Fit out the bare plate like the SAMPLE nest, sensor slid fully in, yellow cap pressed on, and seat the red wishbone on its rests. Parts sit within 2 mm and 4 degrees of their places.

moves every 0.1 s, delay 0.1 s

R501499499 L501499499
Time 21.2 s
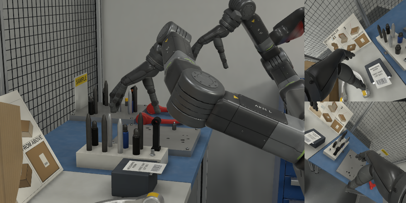C514 R548561626500600500401500517096t515488623i521606624m504606625r487607622l472604602e616565660 L490580549500600500599500483096t515512623i521394624m504394625r487393622l472396602e523554469

R502495498 L502495499e499502503
R503487498500500501500e492497501 L503486498500500501500e497506507
R504477498e486492501 L503476498e498505510
R503472499e483488500 L502471498e500501512
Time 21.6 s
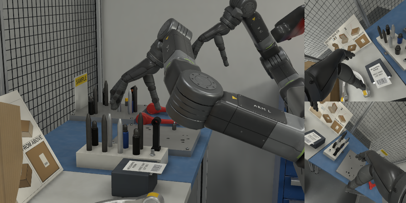C514 R549557626499600500401499516096t515488623i521606624m504606625r487607622l472604602e614563660 L490575549499600500599501484096t515512623i521394624m504394625r487393622l472396602e523556471

R501470499e485483498 L501471499e502498514
R500475498e488484498 L501475499e503497512
R499477499e490485498 L500478499e504495511
R499479499e491486498 L499481499e504497511
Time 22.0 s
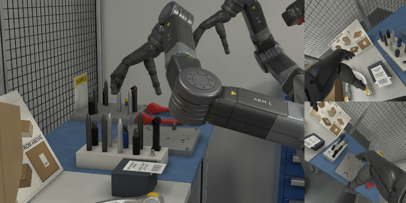C514 R549547626499600499401499517096t515488623i521606624m504606625r487607622l472604602e609557659 L490565549499600500599501483096t515512623i521394624m504394625r487393622l472396602e524554475

R499485499e494488499 L499487499e503502511
R499493498500500499500e495495498 L499495499500500499500e502509510
Re498500501 Le500508509
R500500499
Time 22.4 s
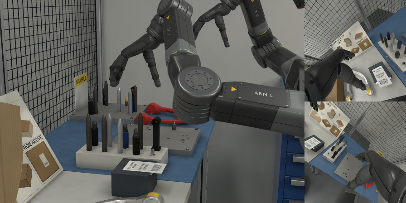C514 R548544626500600499401501517096t515488623i521606624m504606625r487607622l472604602e606554659 L490563549501600500599499483096t515512623i521394624m504394625r487393622l472396602e524556479

hold
hold
hold
B500498500
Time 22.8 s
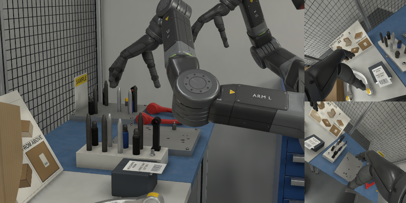C514 R548543626500600499401501517096t515488623i521606624m504606625r487607622l472604602e606554659 L490562549500600500599500483096t515512623i521394624m504394625r487393622l472396602e524557479

B501493499
B502485499
B504476498
B505468498
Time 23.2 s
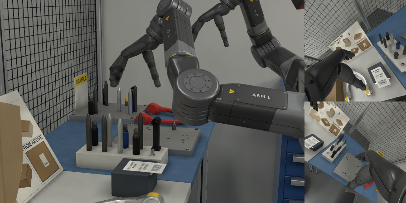C514 R548543631500600500401500517096t515488623i521606624m504606625r487607622l472604602e607554665 L490562554500600500599500483096t515512623i521394624m504394625r487393622l472396602e524556485

B505462497
B506456497
B507450496
B508446496
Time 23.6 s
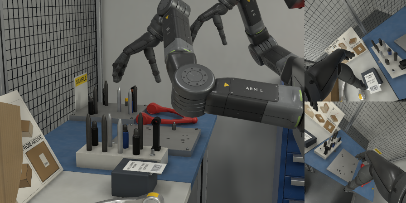C514 R550543650500600500402500518096t515488623i521606624m504606625r487607622l472604602e609554683 L491562574500600500598500482096t515512623i521394624m504394625r487393622l472396602e524556504

B508443495
B508439495
B508437495
B509436495
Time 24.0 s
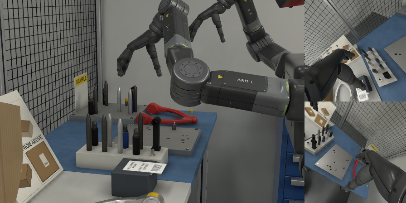C514 R552544677500600499402501519096t515488623i521606624m504606625r487607622l472604602e612554708 L492562601500600500598500481096t515512623i521394624m504394625r487393622l472396602e525556530

B509436495
B509438496
B508439496
B508443496
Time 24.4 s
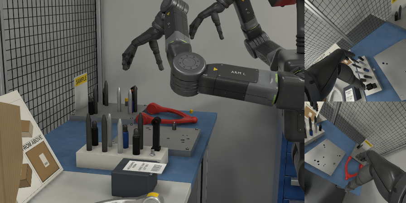C514 R555543704500600499402501520096t515488623i521606624m504606625r487607622l472604602e615554734 L494562630500600500598500480096t515512623i521394624m504394625r487393622l472396602e526556558

B507447495
B507451496
B506456497
B506463497
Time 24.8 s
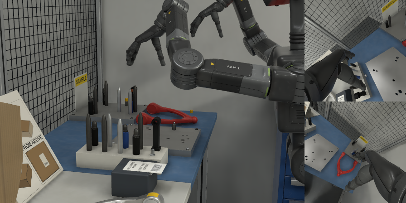C514 R558543725500600499402500521096t515488623i521606624m504606625r487607622l472604602e617554755 L496562652500600500598500479096t515512623i521394624m504394625r487393622l472396602e527557580

B504471497
B503478498
B502486500
hold
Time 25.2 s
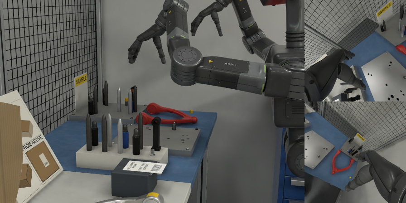C514 R559543736500600499402500522096t515488623i521606624m504606625r487607622l472604602e619554765 L497562663500600500598500478096t515512623i521394624m504394625r487393622l472396602e527557590

hold
hold
hold
hold
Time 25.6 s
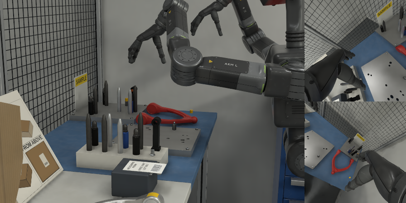C514 R559543735500600500402500522096t515488623i521606624m504606625r487607622l472604602e619554765 L497562662500600500598500478096t515512623i521394624m504394625r487393622l472396602e527557590

hold
hold
hold
hold
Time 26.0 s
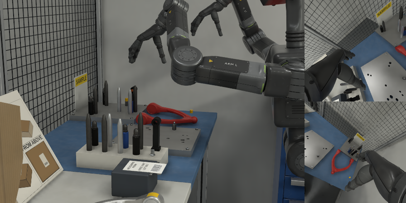C514 R559543736500600499402501522096t515488623i521606624m504606625r487607622l472604602e619554765 L497562663500600500598500478096t515512623i521394624m504394625r487393622l472396602e527556590

hold
R501499499 Li501500500r500507501l500501501
Li502500500m501500500r500533498l502518507
Li502500500m502500500r502561474l505549500
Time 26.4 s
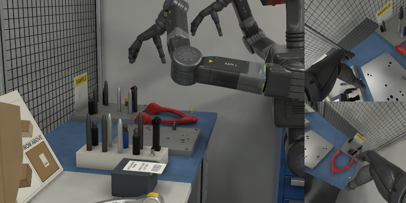C514 R559543736500600499402500522096t515488623i521606624m504606625r487607622l472604602e619554766 L497562662500600500598500478096t515512623i522395624m504394625r487404623l472400605e527556590

L501499499r502555453l507563474
Lr504531452l505544454
Lr502506471
Lr500501491l501501482
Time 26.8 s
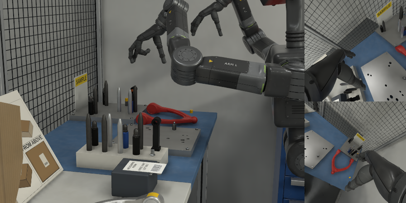C514 R559543736500600499402501522096t515488623i521606624m504606625r487607622l472604602e619554765 L497562662500600500598500478096t515512623i523394624m506394625r490460572l478462567e527556590

Lr500500494l501500493
R496503496 L497502494500502500500t500495501i501508501m500505500l501500496e499500492
R484512490e500500501 L489509483500507500500t500490501i501514501m500511500r500500497l500499497e496500475
R472523483e494501498 L482515473500511500500t500489501i500514501m500512500e496501457
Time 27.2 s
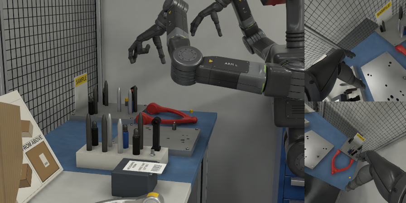C514 R557545735500600499402501522096t515488623i521606624m504606625r487607622l472604602e619554765 L495564661500600500597500475092t515507624i524403626m506399625r490460566l479461560e527556587

R463529478 L478518467501514500500t500487500i500512500m500512500e496507455
R459533477 L478518467501514500500t500488500i500511500m500512500e498513460
R458534478 L478519469500514500500t500487500i500511500m500512500
R461532480500501501500 L479519470500514500500t500487500i500511500m500512500
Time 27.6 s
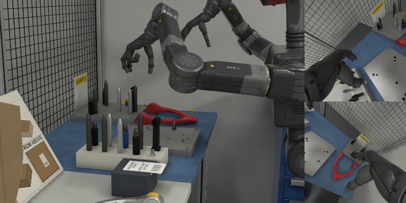C514 R541558726501600500402501522096t515488623i521606624m504606625r487607622l472604602e611556764 L486571648500600500590500457061t515492624i524418626m506415625r490460566l479461560e526561571

R468527482 L478518469500514500500t500488500i500512500m500512500
R478518487 L478518468501514500500t500490500i500505500m500512500e503522474
R489508492 L478518468501514500500t500493500i500505500m500505500
L479519469500514500500t500498500m500504500
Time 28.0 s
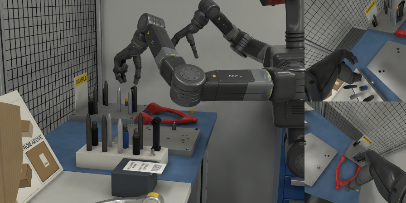C514 R532566721500600500403501523096t515488623i521606624m504606625r487607622l472604602e605558762 L478579637500600500581500441036t515479624i524427626m506428625r490460566l479461560e527569560

L479518469500513500500t500501500i500501500m501500500
L479519469500513500500t500496499i500504499m500505499r500500499l500500499
L478520469501513501500t500499500i500501500m500501500r500500499l501500500
R501499499 L480523471500513501500t500496499i500502499m500502499
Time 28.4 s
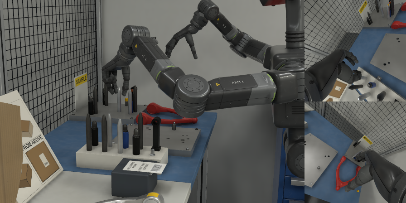C514 R532566721500600500403500523096t515488623i521606624m504606625r487607622l472604602e605558762 L469586625500600500569500427031t515477624i524431625m506431625r490460566l479461559e529574553

L483529475500511500500t500500501i500499500m500499500r500500501
L488533483500508500500i500499500
L495537492
L499536497
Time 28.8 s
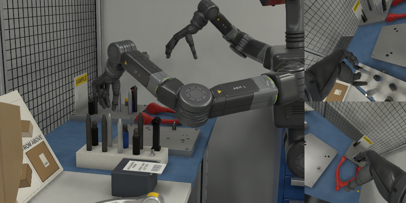C514 R532566721500600500403500523096t515488623i521606624m504606625r487607622l472604602e605558762 L464599618500600500560500420032t515477625i524430625m506430625r490460566l479461560e531580550

L501530499
L501521499
L501510500
hold
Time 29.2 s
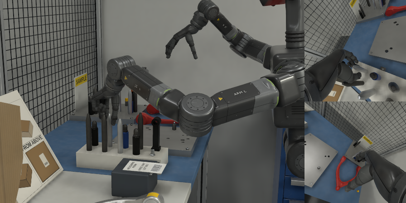C514 R532566721500600500403500523096t515488623i521606624m504606625r487607622l472604602e605558762 L464609618500600500560500420032t515477625i524430625m506430625r490460566l479461560e532585549

hold
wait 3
R502498498 L502497499
hold
hold
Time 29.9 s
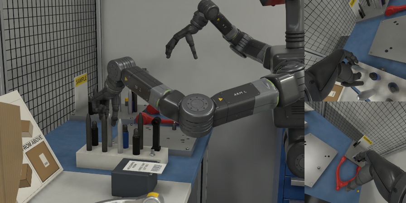C514 R532566721500600500403500523096t515488623i521606624m504606625r487607622l472604602e605558762 L464608618500600500560500420032t515477625i524430625m506430625r490460566l479461560e532585549

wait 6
Lt500496499i500501500m500501500
Lt500493499i500504500m500504500
hold
Lt500496500i500504500m500504500
Lt500497500i500504500m500504500
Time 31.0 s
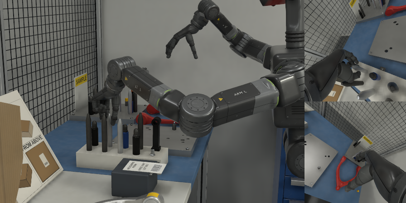C514 R532566721500600500403500523096t515488623i521606624m504606625r487607622l472604602e605558762 L464608618500600500560500420022t515471624i524434625m506434625r490460566l479461560e532585549

Lt500497500i500504500m500504500
Lt500497500i500505500m500504500
Lt500497500i500505500m500504500
Lt500497500i500505500m500504500
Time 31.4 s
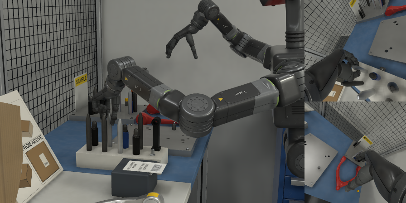C514 R532566721500600500403500523096t515488623i521606624m504606625r487607622l472604602e605558762 L464608618500600500560500420015t515468624i524439625m506438625r490460566l479461560e532585549

Lt500501500i500505500m500502500
Lt500495499i499502499m500501499r500500499l500500499
Lt501489496i499503498m500503498r500500497l500500498
L501499499t501485495i499504498m500504498l500500497
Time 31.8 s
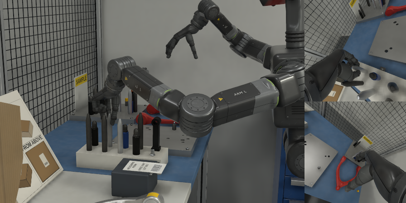C514 R532566721500600500403500523096t515488623i521606624m504606625r487607622l472604602e605558762 L464608618500600500560500420013t515468624i524441626m506440625r490460566l479461559e532585549

L501491499t501490497i499504498r500500497
L502481500i499505498m500505498r500500497l501500497
L507471505t501491497i499506498m500506498r500500497
L515467512t501489496r500500497l501499498e496484503
